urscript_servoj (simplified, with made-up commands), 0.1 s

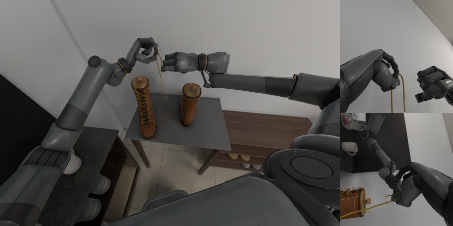R joints 56 88 -68 111 20 43 15, 570 -121 384, 64 67 -37, -44 72 53, 4, tips 18 32 107, 25 61 109, 6 44 75, -13 40 67. L joints 49 26 -25 89 130 -29 -34, 626 -108 434, -4 -98 -18, -52 17 -84, 0, tips 17 -40 108, 24 -50 108, 6 -44 65, -13 -42 58. Torso joints 634. Base. Camera 125 -21 629, 62 -17 -76, -27 -96 0
right: servoj([0.9859, 1.5341, -1.1887, 1.9325, 0.3546, 0.7484, 0.2641])
right: rq_move(245)
right: set_thumb([0.018, 0.032, 0.107])
right: set_index([0.025, 0.061, 0.109])
right: set_middle([0.006, 0.044, 0.075])
right: set_ring([-0.013, 0.040, 0.067])
left: servoj([0.8558, 0.4560, -0.4324, 1.5602, 2.2651, -0.5002, -0.5923])
left: rq_move(255)
left: set_thumb([0.017, -0.040, 0.108])
left: set_index([0.024, -0.050, 0.108])
left: set_middle([0.006, -0.044, 0.065])
left: set_ring([-0.013, -0.042, 0.058])
set_torso([0.634])
set_base([0.000, 0.000, 0.0000])

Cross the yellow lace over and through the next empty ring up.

right: servoj([0.9924, 1.4827, -1.1999, 1.9038, 0.3445, 0.7290, 0.2530])
right: set_ring([-0.013, 0.040, 0.066])
left: servoj([0.8097, 0.4367, -0.3998, 1.5372, 2.2736, -0.5594, -0.6436])
left: set_thumb([0.018, -0.045, 0.106])
left: set_index([0.024, -0.046, 0.106])
left: set_ring([-0.013, -0.041, 0.058])
set_base([0.000, 0.000, -0.0004])
